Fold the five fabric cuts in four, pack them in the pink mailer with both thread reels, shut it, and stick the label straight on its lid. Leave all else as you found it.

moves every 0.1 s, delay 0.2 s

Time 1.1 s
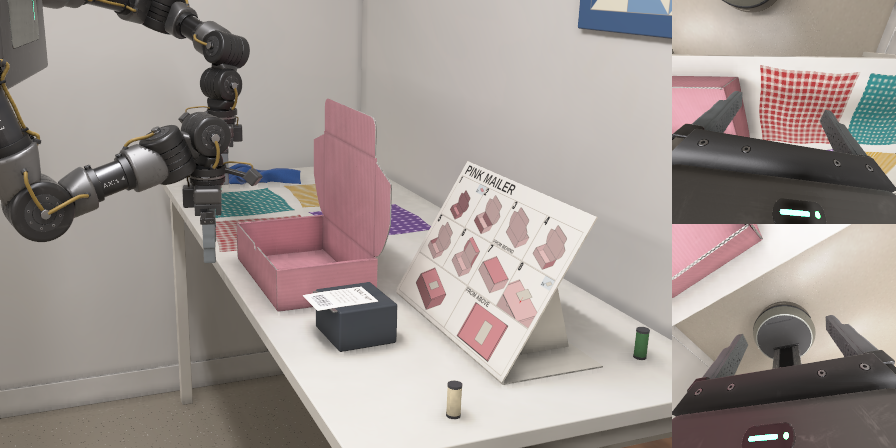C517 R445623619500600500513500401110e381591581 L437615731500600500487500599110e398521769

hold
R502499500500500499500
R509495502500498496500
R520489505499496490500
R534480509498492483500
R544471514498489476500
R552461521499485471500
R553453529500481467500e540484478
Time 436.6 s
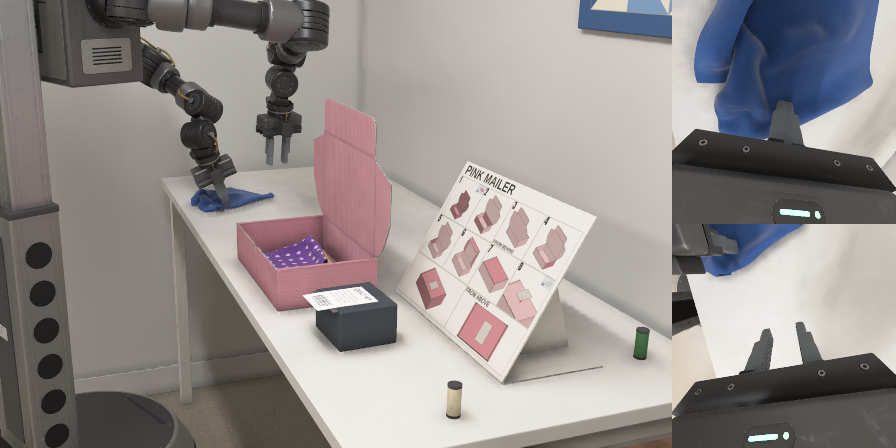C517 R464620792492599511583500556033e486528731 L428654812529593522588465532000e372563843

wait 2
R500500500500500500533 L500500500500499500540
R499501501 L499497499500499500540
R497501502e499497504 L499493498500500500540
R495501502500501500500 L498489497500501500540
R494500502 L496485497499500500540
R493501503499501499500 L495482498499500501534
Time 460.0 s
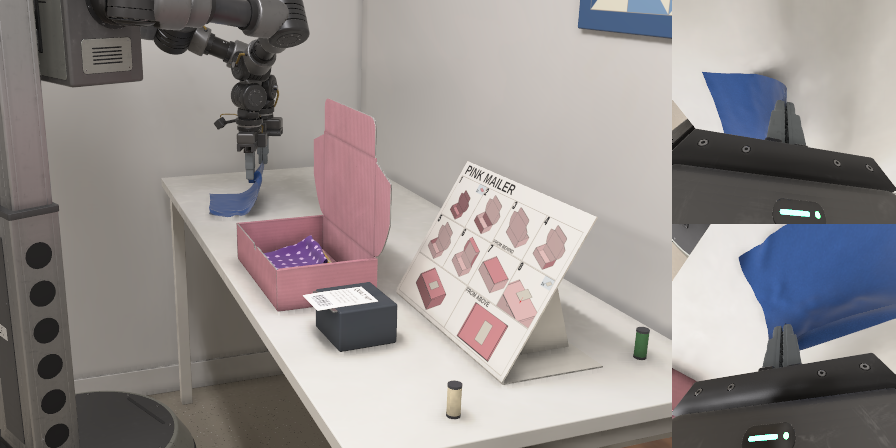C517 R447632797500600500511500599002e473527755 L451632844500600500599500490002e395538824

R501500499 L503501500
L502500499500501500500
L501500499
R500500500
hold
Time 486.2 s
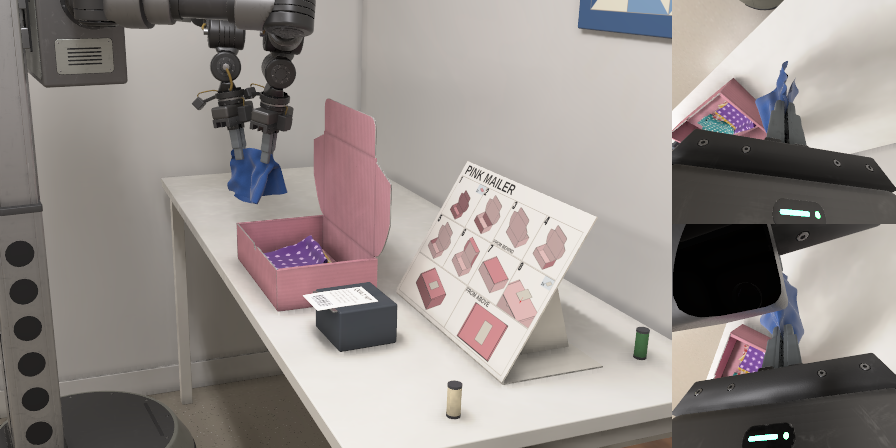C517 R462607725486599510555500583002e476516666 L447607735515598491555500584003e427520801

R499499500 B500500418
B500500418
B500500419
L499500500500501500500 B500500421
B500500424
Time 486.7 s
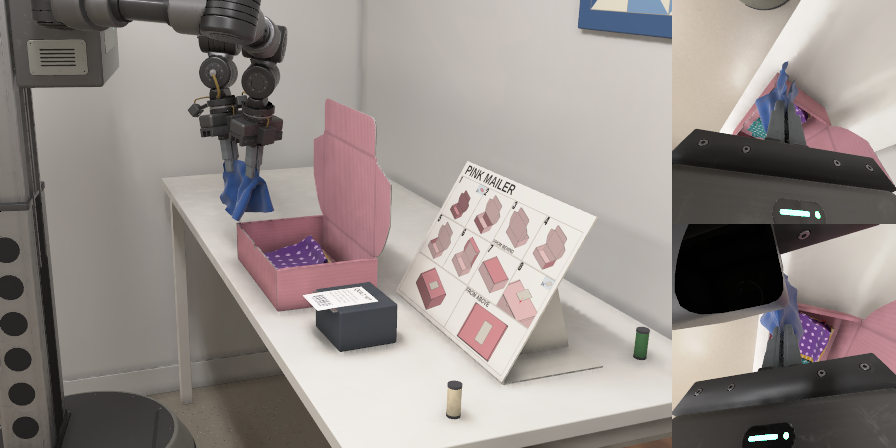C517 R455607692489599513576500565002e449516628 L443607706512598487576500566003e443520772

B500500427
B500500432
B500500439
B500500446
B500500453
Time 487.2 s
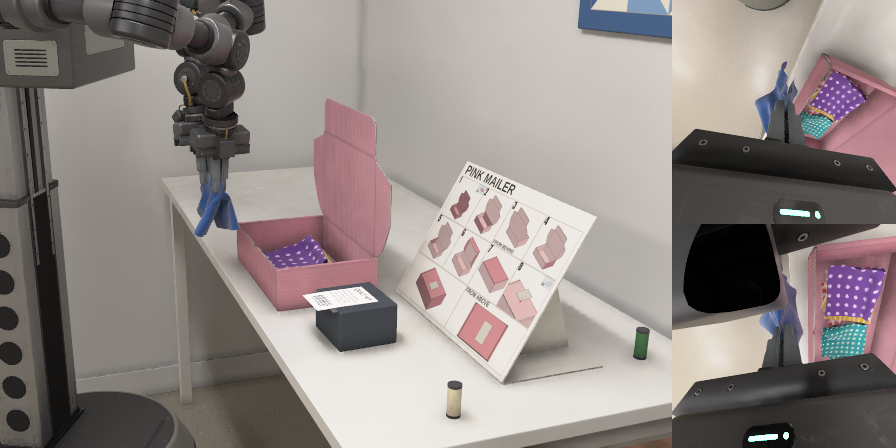C517 R440607664493598516590500543002e418516603 L432607680508598485590500543003e449520744

B500500461
R501500501 L501499501 B500500470
B500500479
B500500488
R501500502 L501500502500499500500 B503500496
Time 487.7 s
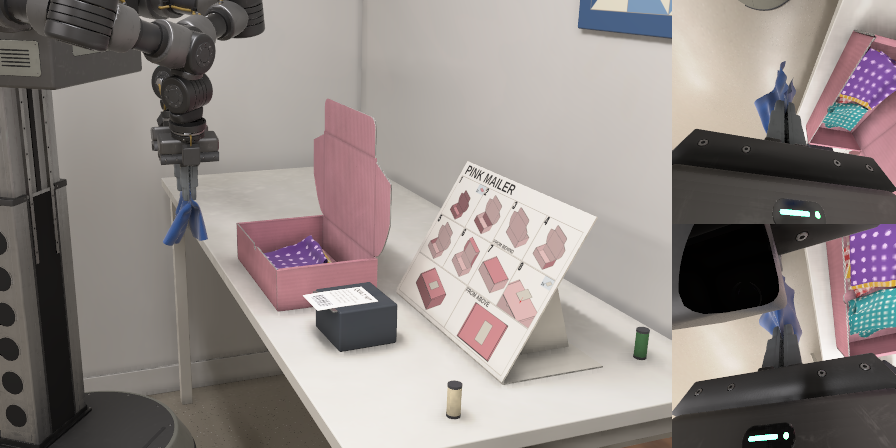C517 R429607650495599517596500530002e400516594 L424607667505598484595500530003e450520729

B513500500
B528500501
B541500500
B549500500
B551500500
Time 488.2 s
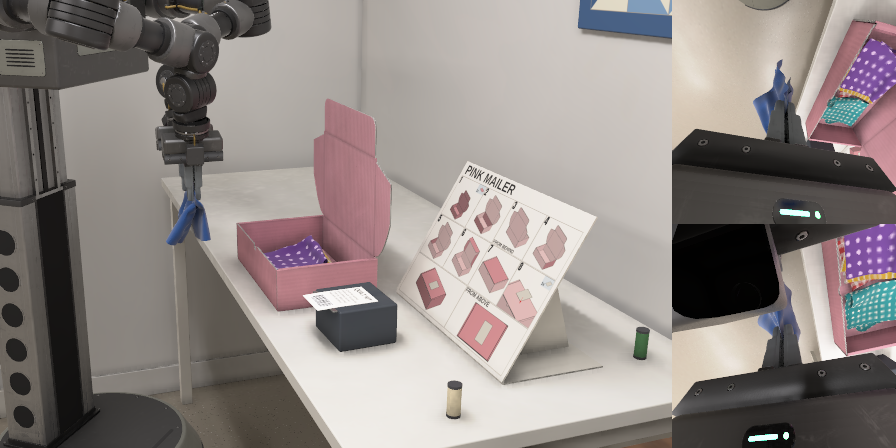C517 R438606648496599516596499529002e409516591 L433606665506598483595499530003e460520724

B545500500
B533500500
B517500500
hold
hold
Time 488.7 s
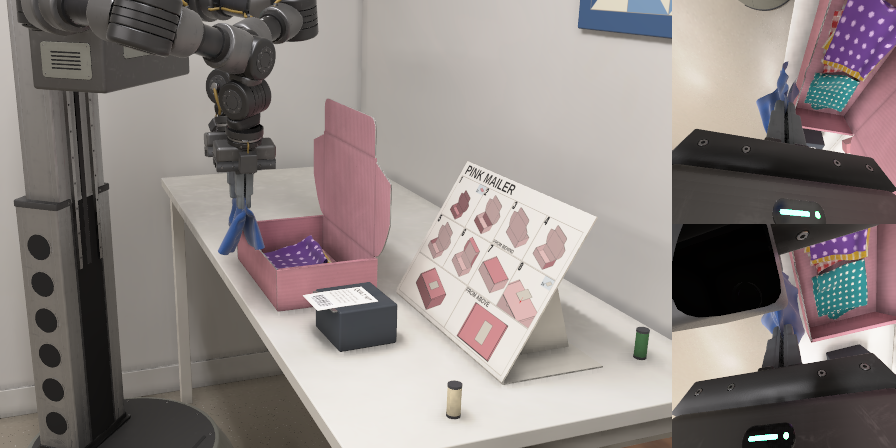C517 R459607640494598517596500529002e428516584 L454607657505599484595500530003e479520718

hold
hold
hold
hold
hold
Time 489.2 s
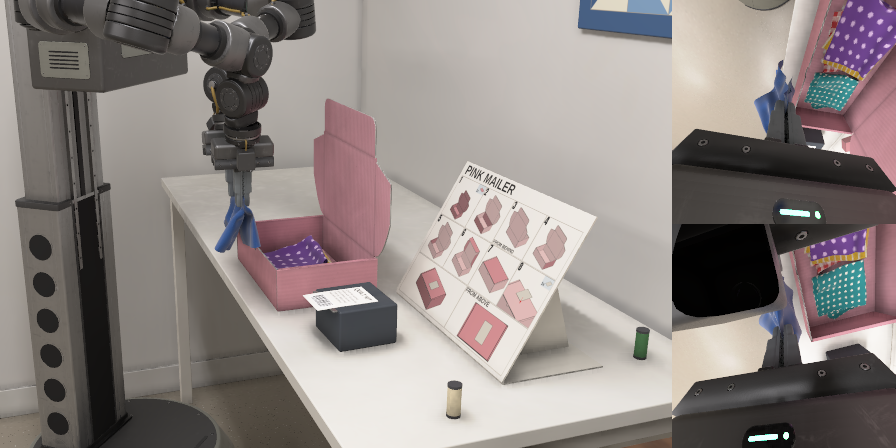C517 R459607641495598516596500529002e428516584 L453607658505599484595500530003e479520718

R498499501
R499501500 L498501500
R500503499 L500503499
R501505498 L500505498
R500506498500499500500 L500506498
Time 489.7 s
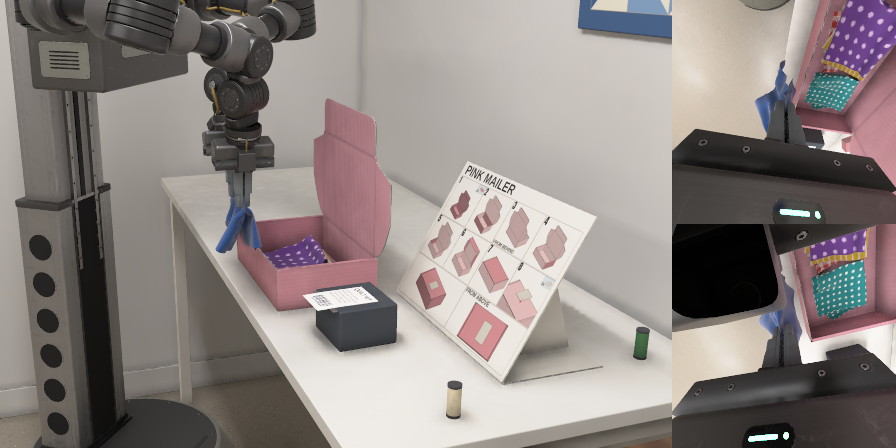C517 R458607640495599516596500529002e428516584 L453607658506598484595500530003e479521718

R499507498 L498507498
R499508498 L498508498
R499510498 L499510498500500500500
R500511497500499500500 L500512498
R500512496 L500512497500499500500
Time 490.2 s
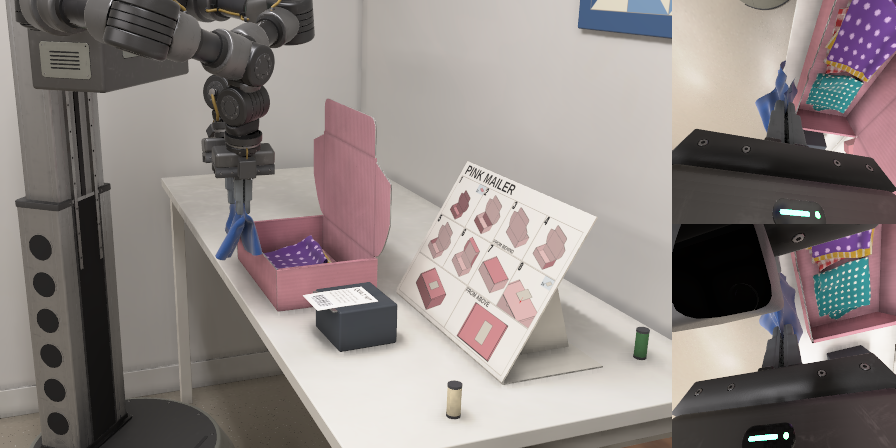C517 R458612639495599516595500530002e427519584 L452612656506599484595500530003e478524717

R500513496 L500513497
R500514497500499500500 L500513497500499500500
R501514497 L500514497
R501514497 L500514497499499500500
R501512497 L500513497
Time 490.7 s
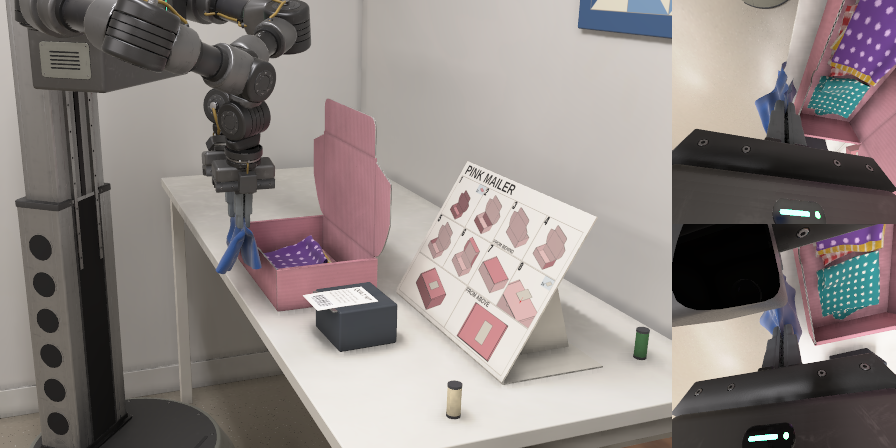C517 R458618638494598516595500532002e427523584 L452618655506599484595500532003e476528716

R501511498 L501511498
R503510499 L503510499
R507509500 L506508501
R511507502 L511507502
R515507504 L515507504
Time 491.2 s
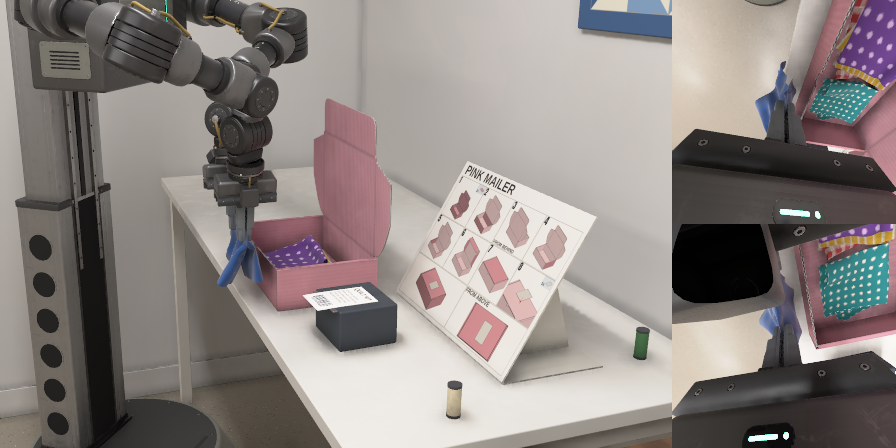C517 R459623637494598516595500532002e428527585 L453623654506598483595500532003e475532716

R518506505 L518507505
R519506505 L519506506
R519506506 L520506506e507498507
R519506506 L519506506
R518507506 L518507505
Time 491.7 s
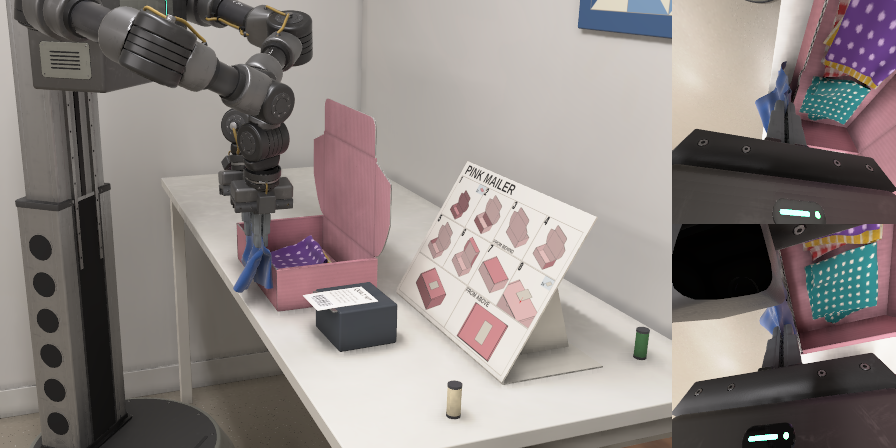C517 R469627639494598516595500532002e433529591 L463627656506598483595500532003e478533720

R516508506 L516508506
R514509505500500499500 L514509505
R514509505 L513509505501500499500
R513510504500500498500 L513509505
R513510504 L513510505
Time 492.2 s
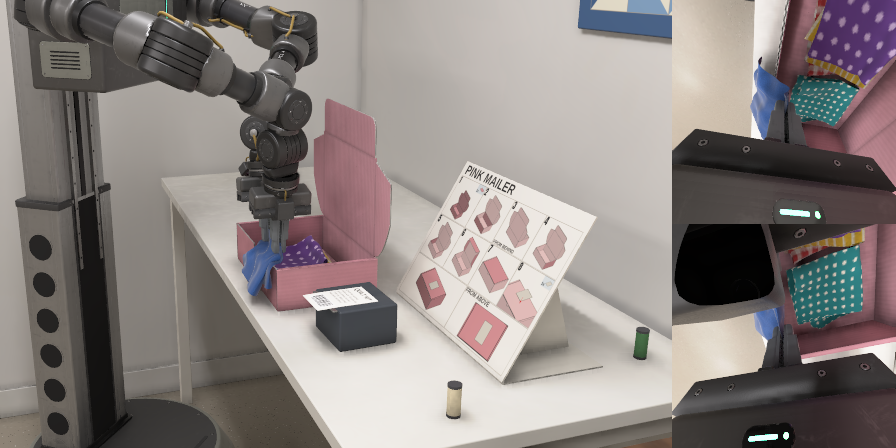C517 R477631642495598517595500532002e438532598 L471631659506599484595499532003e480535723

R513510504501500498500 L514510505500500498500
R514510506 L513510505
R513510505501500498500 L513510505501500498500
R513509505 L513510505
R514509504500500498500 L513509505501500498500
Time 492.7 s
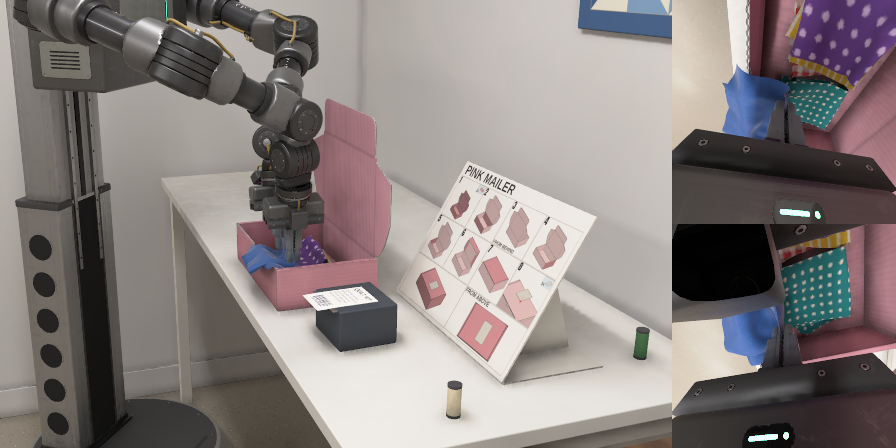C517 R483637644497598518594497533002e441535603 L477637661508598485595497532003e480537724

R514509505500500498500 L514509505500500498500
R514510505501500498500 L514509505500500498500
R514509505501500497500 L514509505501500498500
R514508505 L514509505501500497500
R514508505500501497500 L514509505501500497500
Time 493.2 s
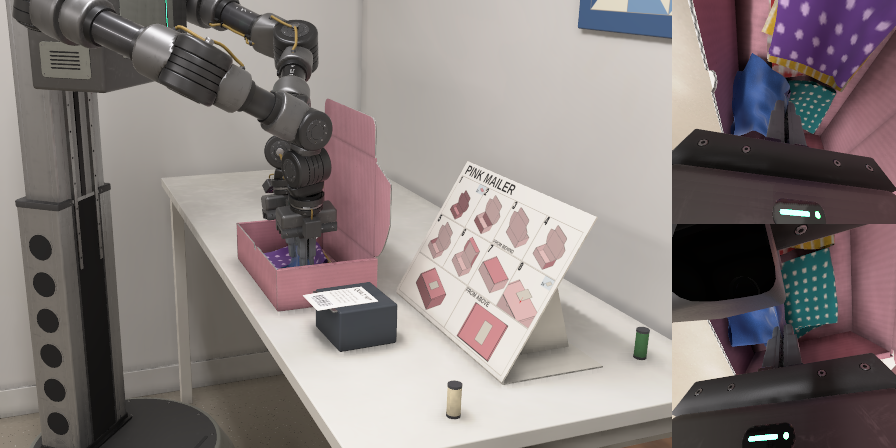C517 R490641647501598519594493533002e444539609 L484641664512598486594494532003e480540725

R514509505501501497500 L514508505e499510503
R514509505501500497500 L514508505501500498500
R514507505 L514508506501500497500
R513506505500500497500 L513507505
R511505504501500497500 L511505504500500497500
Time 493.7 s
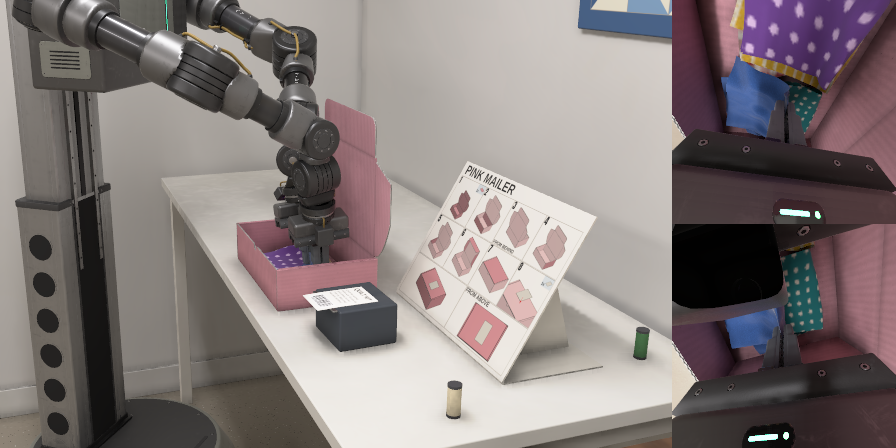C517 R497645649504598520594490533002e446542616 L491645666515598487594490532003e479544726

R508505503501500497500 L509504503501500497500
R507503502501500497500 L507503502501500496500
R506502502501501497500 L505502502501500497500
R505501502501501496500 L504501502501500497500
R504501502501500496500 L504501502501500497500
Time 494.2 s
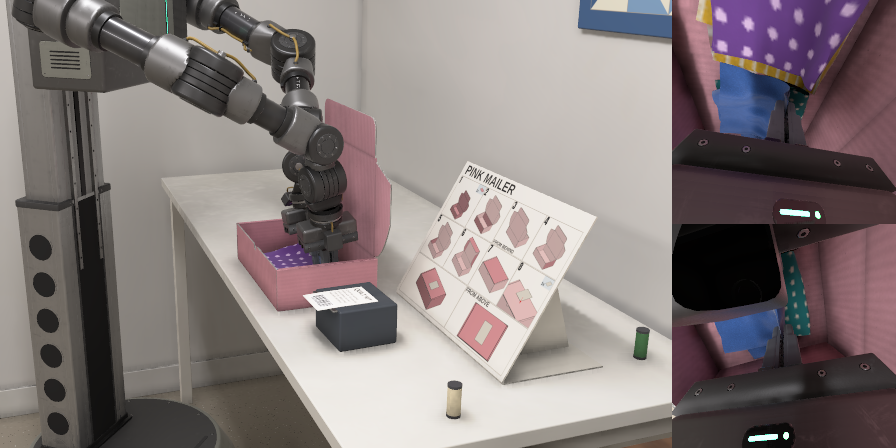C517 R501647650509597521593485532002e447545618 L495647667520597489593485532003e478545726

R503500501501500497500 L503501501501500497500
R502500500501500498500 L502500501501500497500
hold
R500500501501500499500
R500500501 L500500500
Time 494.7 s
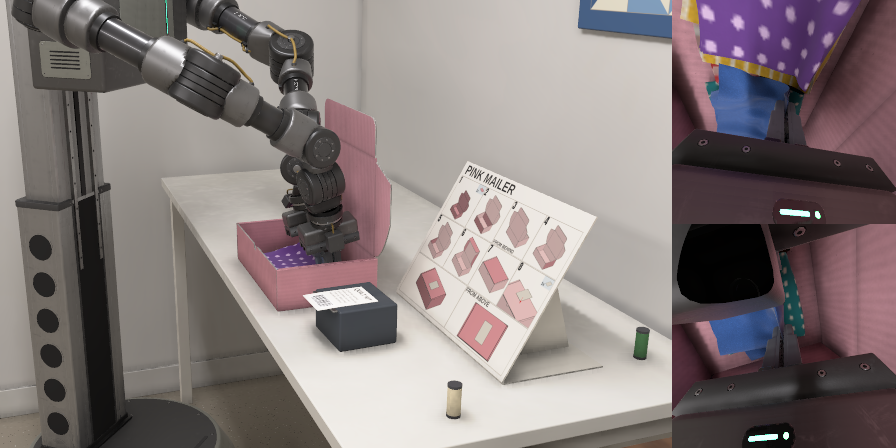C517 R503647651513596523593480532002e446545616 L497647668525596490592480532003e478545725

R500500500
hold
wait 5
R500500499500500500524 L500500500500500500524
hold
hold
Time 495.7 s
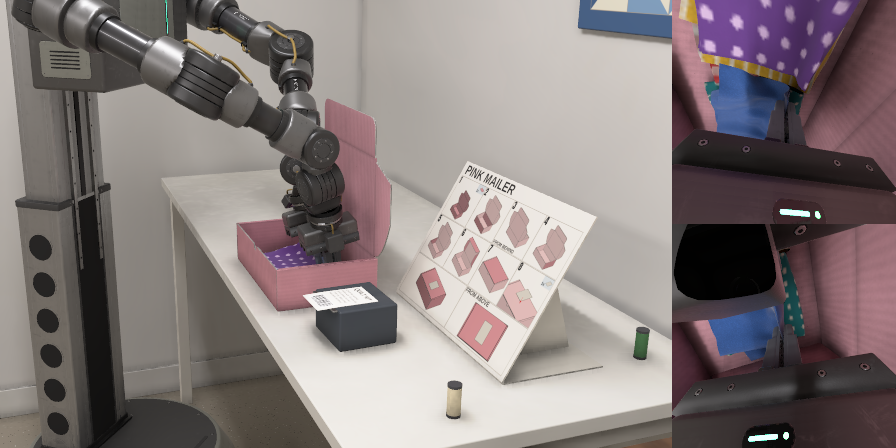C517 R503648651513596523593479532002e445546616 L497648668525596490592480532006e478545725

hold
hold
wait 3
R500500501 L500500501500500499500
R501499501500500498500 L501499501501500498500
R503499502501500497500e499497495 L503499502501500497500e499503500
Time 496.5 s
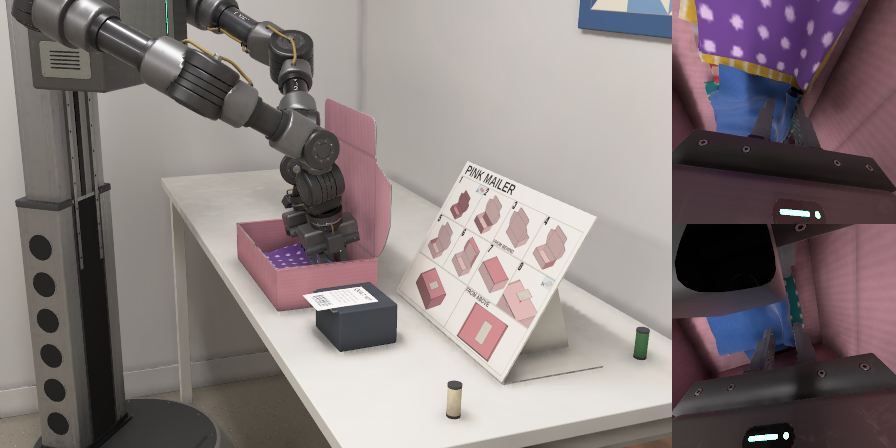C517 R503648650513596523593479532026e445546616 L497648668525596490592480532027e478545725

R504499502501500495500 L505498502502501495500e498504500
R505497503502500494500 L505497503502501494500e499502500
R504494502501500495500 L504495502502500495500e499499499
R501488500 L501489501e503494500
R498479499 L497479500
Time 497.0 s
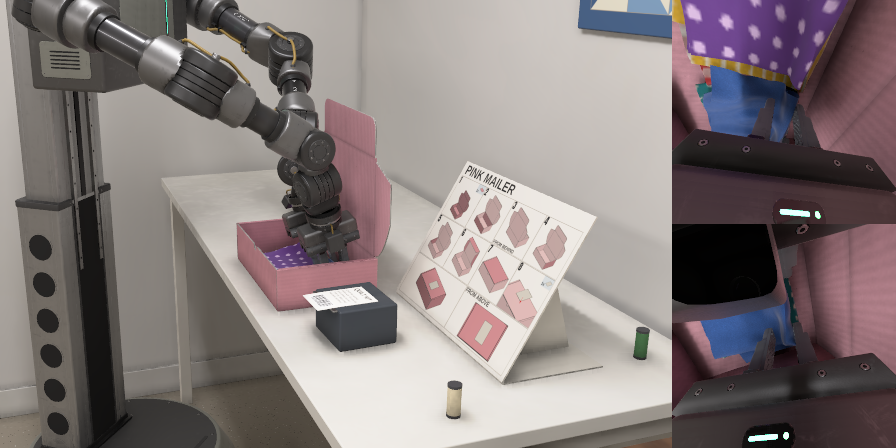C517 R505646652521595525591472531026e444545613 L499646669532594493591472531027e477546725

R496474497500500501500 L495473500500500501500
R494473497500500502500 L493473500499500502500
R492474496499500503500 L491475500499500503500
R488476494499500503500 L488476498499500503500
R485477493498501504500 L484478497500500504500
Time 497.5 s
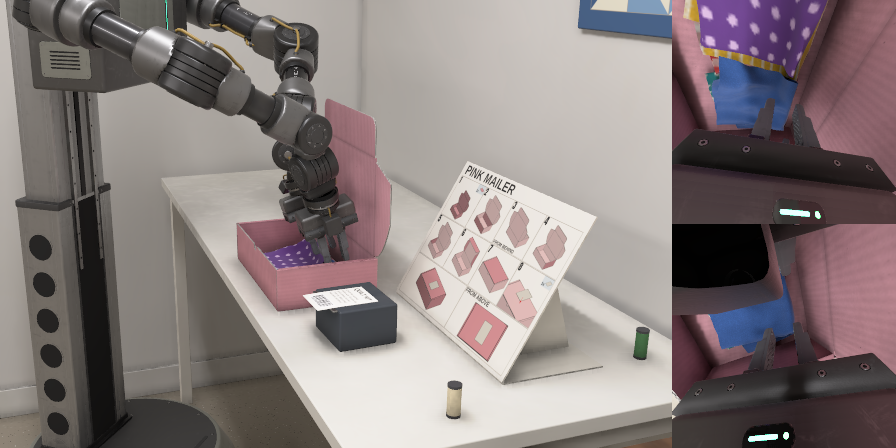C517 R503636650520595525591473531026e443537606 L497636669531595492591473531027e482539727

R482479491498501505500 L481479496500501505500
R481481491498501505500 L479481496500501506500e503484498
R480483490498501505500 L479483496499501505500e502483496
R480485490497501505500 L479485496499500505500
R480486488497501504500 L478487496500500505500
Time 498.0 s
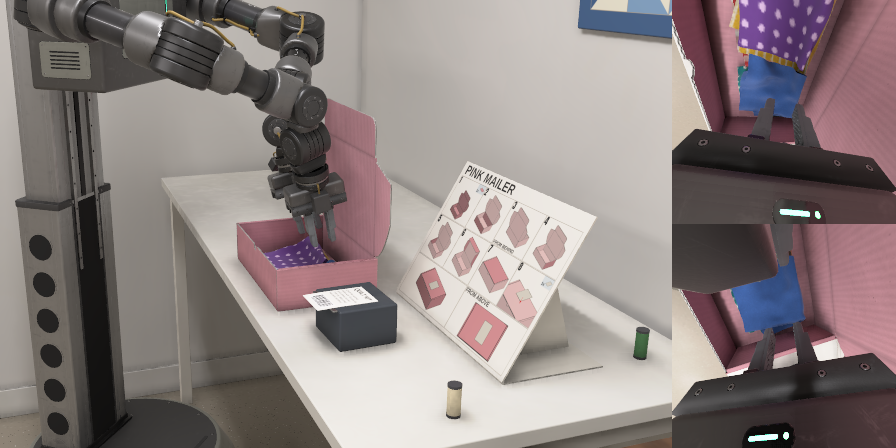C517 R494625646513597521593481530026e440529599 L487625667523597491593481530027e484532727

R480488487498501504500 L478488495500501505500
R480489485498501504500 L477489495500501505500
R480490485498500504500 L477490494500501504500
R481493486497500504500 L479492495501500504500
R483495487 L481494495501500504500
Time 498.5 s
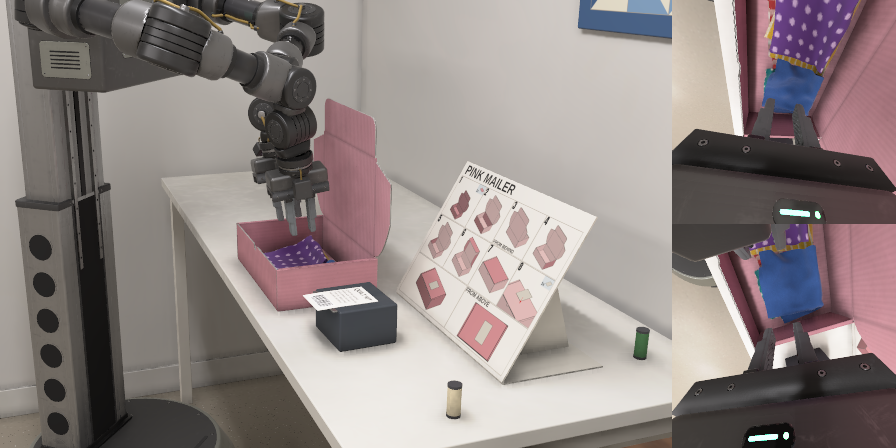C517 R484618639507598517595488530026e436524593 L476619665515598490595488529027e483529725

R487496489498501502500 L485496497
R490497492499501502500 L489498497500500502500
R493498495 L492499498e498495496
Le499493497
R498500499 L498499500
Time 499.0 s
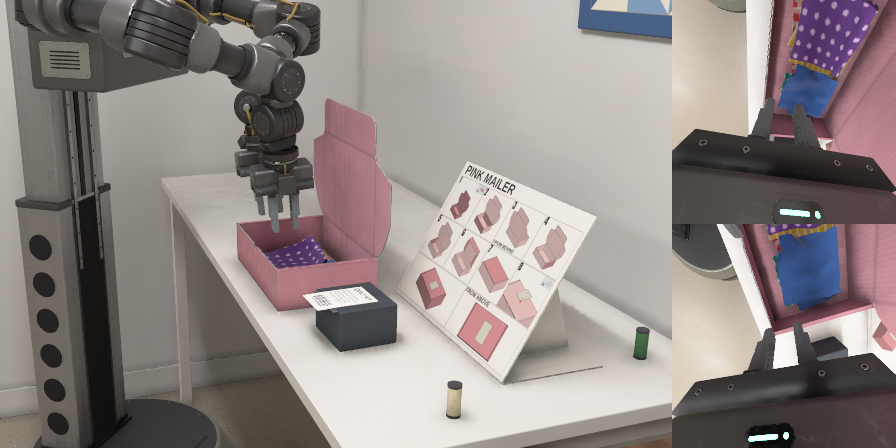C517 R478617634504599514595492529026e433522589 L469617663511599491595492529027e481528722

hold
R500500500
hold
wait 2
R497500498499499500534 L500500502500501500500
R494500496498498500500 L500499505500502500500
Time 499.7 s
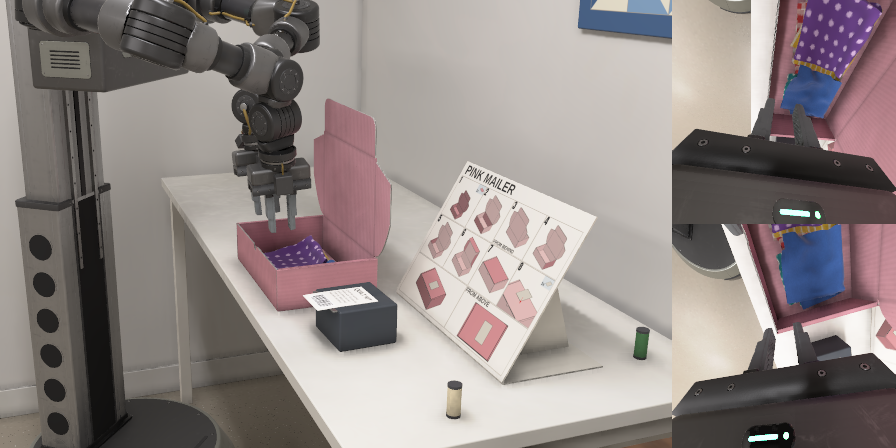C517 R477616634503599514595493529026e432522589 L468617663511599491595492529027e481527722

R489500493497498499500 L499498509500503501500
R484499490496497497500e489495489 L499497513501504501500
R477499484495495496500e484493485 L498496518501505501500e509491509
R472499480494493496500 L497495522501506500500e510484510
R466499477492492495500 L497493526502507501500e513484516
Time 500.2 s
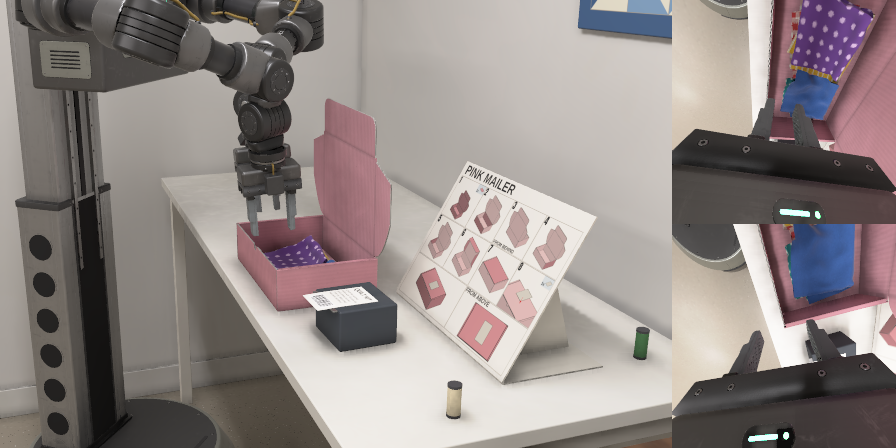C517 R471616629506599508594492534060e428520585 L468616668509599491597493524027e484526725

R462499474491491495500 L497493530502508501500e513489518
R461499473491491495500 L497493531502509502500
R462499473490491495500 L497493531502510501500
R461499473490491494500 L497493531502509501500e512488520
R461499473491491494500 L496493531502509501500e510481517
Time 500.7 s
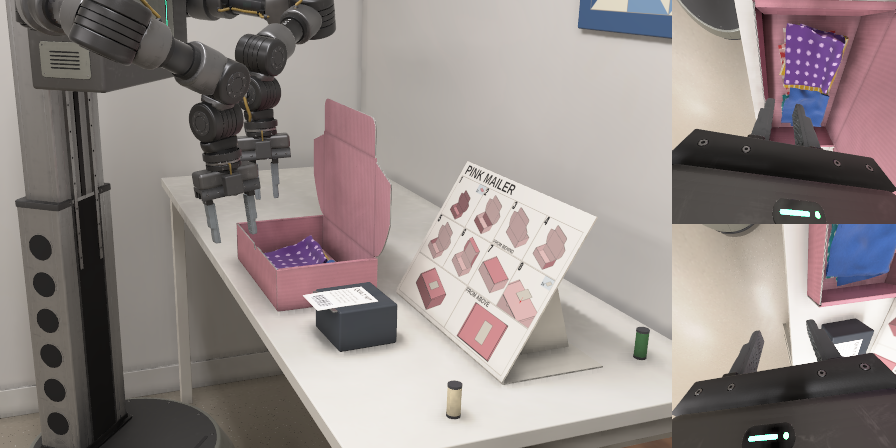C517 R451616615516599493585490551060e414518575 L466612683507600493600494508027e491520735

R460498472491491494500 L496493532502509502500e509480517
R460498472490491495500 L496493532502509502500e509486520
R461499473490491495500 L497493532502509502500
R462498474490491494500 L498493531502509501500
R461499474491490494500 L498493532503509501500
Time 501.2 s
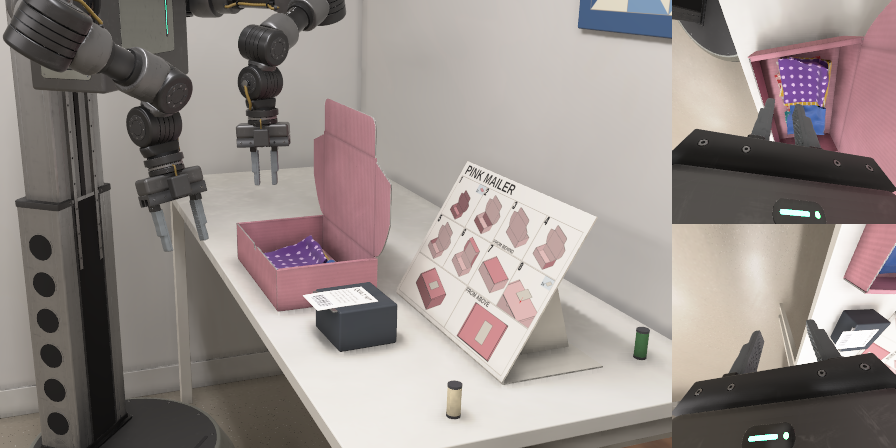C517 R431615602527594481575491566060e392519565 L465608699503600495600496492027e496513744

R461499474491490494500 L496493531503509501500
R462498474491491494500 L496493530502509501500
R463498475491492494500 L496493529502508501500
R467497477492492495500 L497494528502508501500
R470496478492493495500 L498495526502507501500
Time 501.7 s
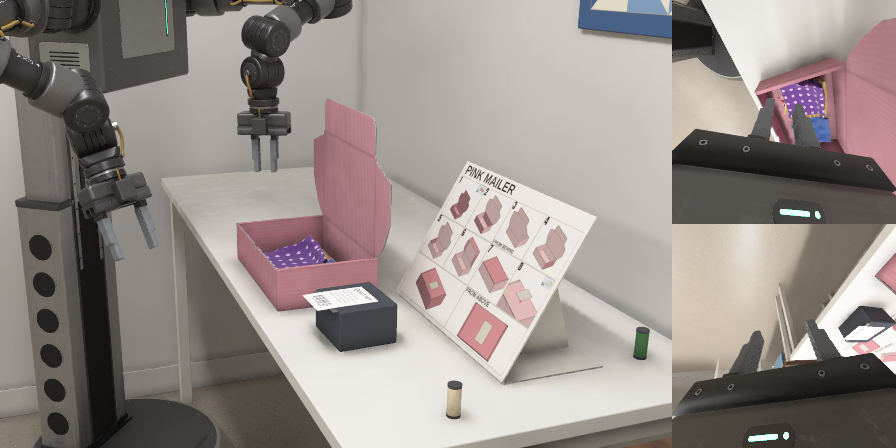C517 R412615589539588473563496577060e350520563 L463605714501600498597498477027e499509755

R475496481493493495500 L499496522501506501500
R480497483494494495500 L499497517501505501500
R487498488496496497500e486490505 L499497512501504501500
R492499492497498498500e496494502 L500498508
R496500496e500497500
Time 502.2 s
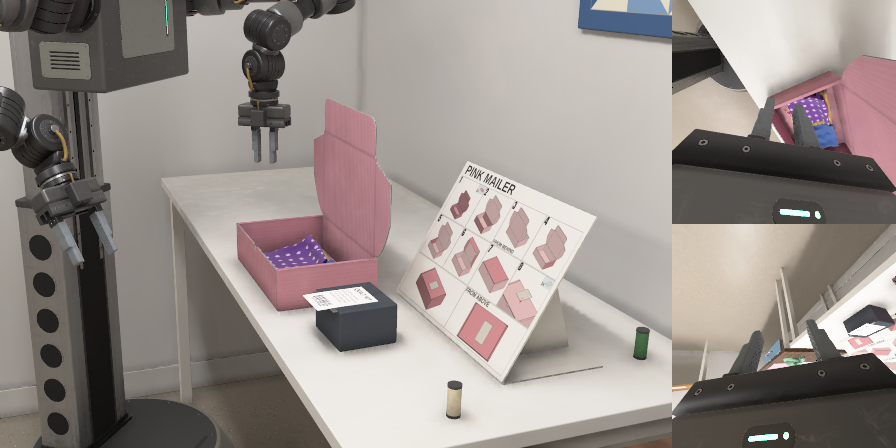C517 R401614582546583468556500583060e330514569 L462603723500600499595500468027e501508762

hold
L500500500
hold
hold
B500500498
B500500492
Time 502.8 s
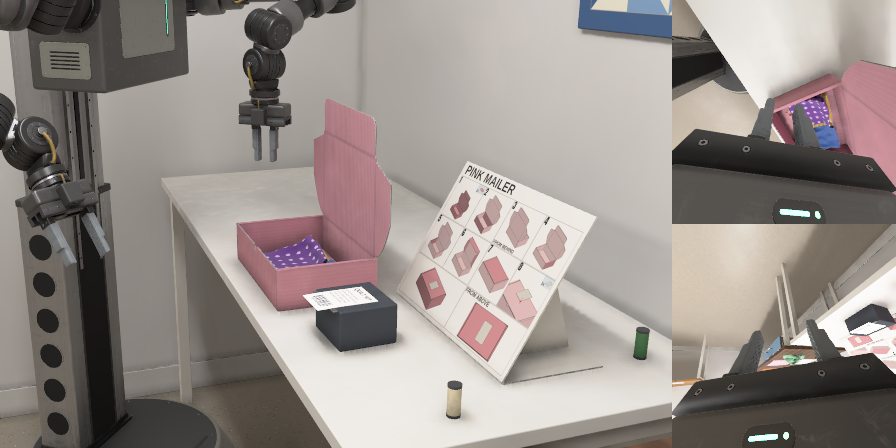C517 R400614580547582468555501583060e330513569 L462603724500600500595500468027e501507763

B500500482
B500500471
B500500460
R498500500 B500500451
L499500499 B500500443
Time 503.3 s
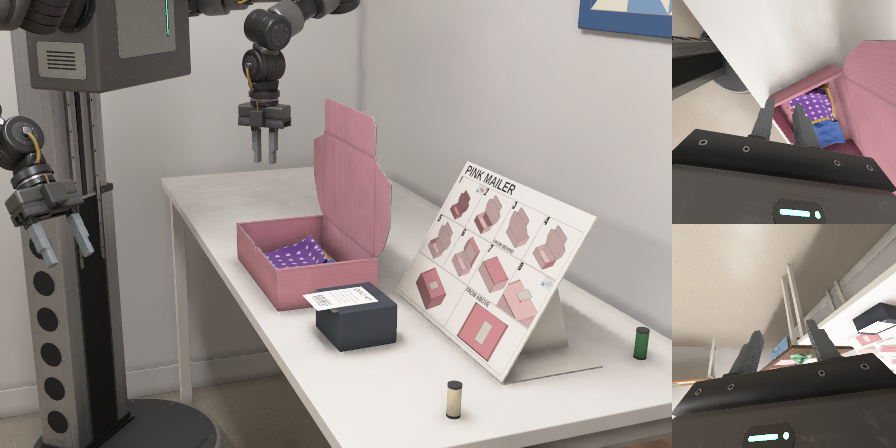C517 R386614578544582463564501577060e317513572 L462603714500600500591500458027e504507752

B500500436
R499499500 B500500430
L500499500500501500500 B500500426
R499500500 B500500423
B500500421
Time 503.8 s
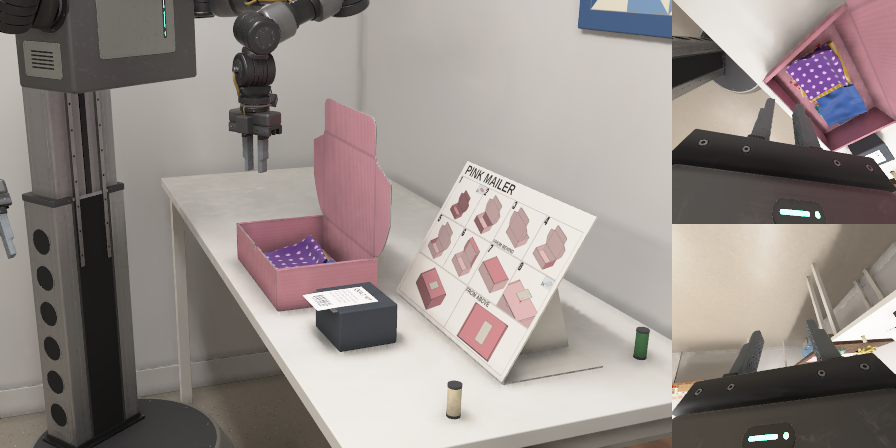C517 R352613579534582454579501561060e282513590 L457603694500600500579500439027e506507718

L500500500 B500500420
B500500422
B500500425
L500500501 B500500429
B500500435
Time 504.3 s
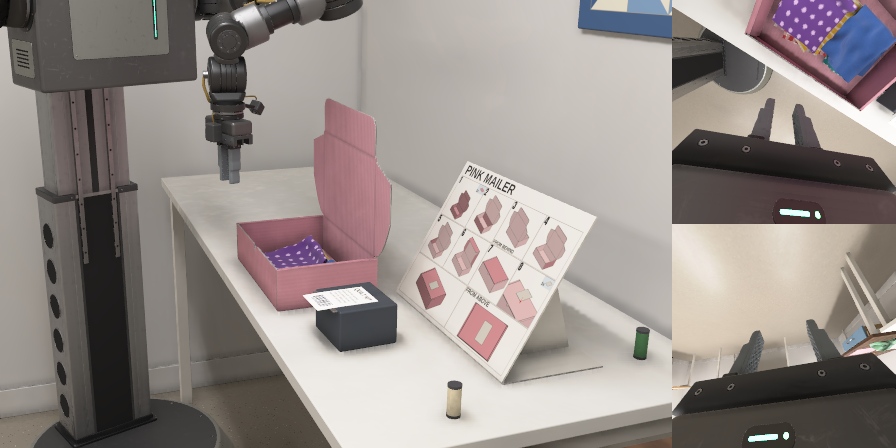C517 R307614592518582445595501532060e247513622 L443603667500600500555500416027e499507679

B500500444
B500500451
R501499500 B500500461
B500500471
R502500499 L501500501 B500500481
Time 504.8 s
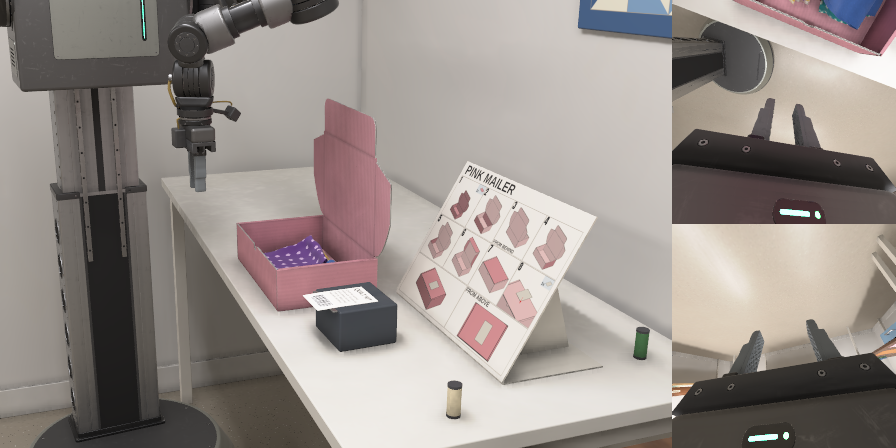C517 R285614605508582443599501515060e229513649 L432603656500600500539500408027e487507654

L502500501500499500500
B503500498
R501499500 B508500501
B514500501
B520500501
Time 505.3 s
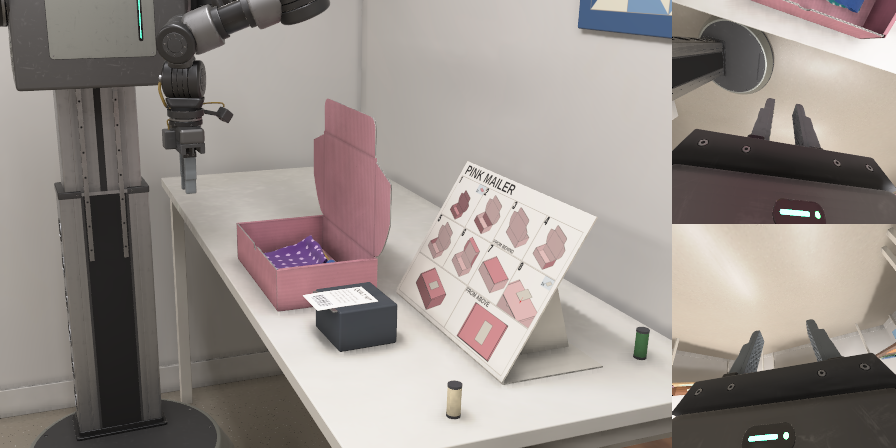C517 R282613606506582443599501512060e227513652 L431603652500600500537500407027e485507648

B526500500
B532500500
B537500500
B543500500
B547500500
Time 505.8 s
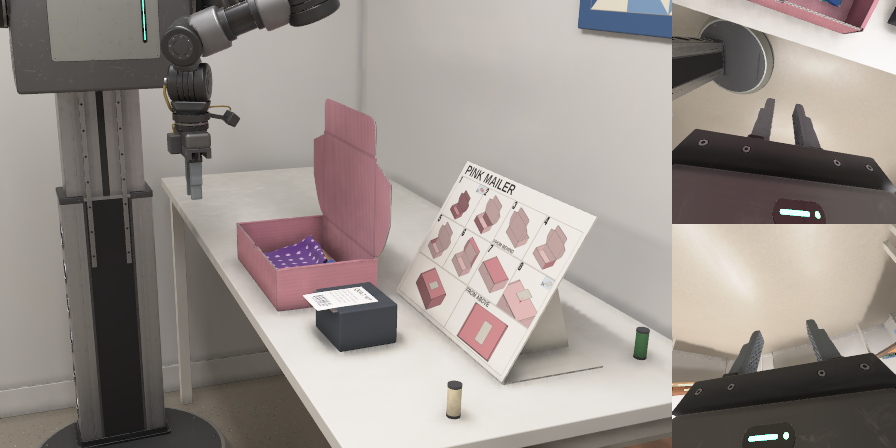C517 R287613593506582443599501512060e232513638 L436603639500600500537500407027e491507634

B552500501
B556500501
B560500500
B563500500
B567500500
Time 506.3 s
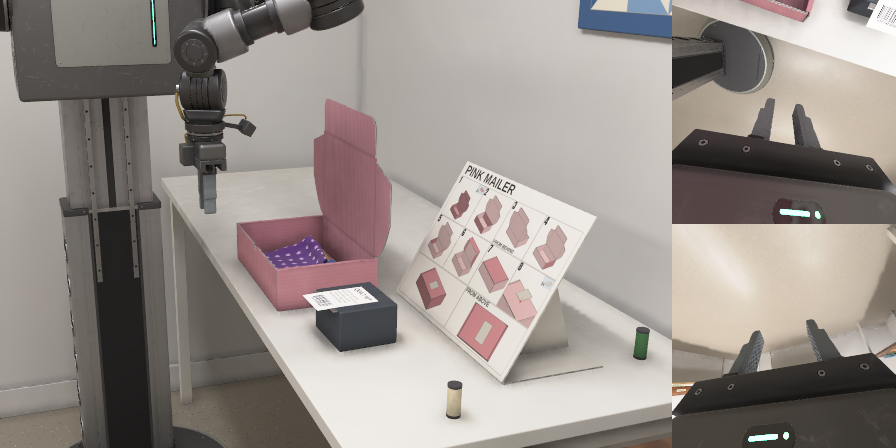C517 R298613566506582443599501512060e243513611 L447603612500600500537500407027e502507608

B569500500
B571500500
B573500501
B573500501
B573500500
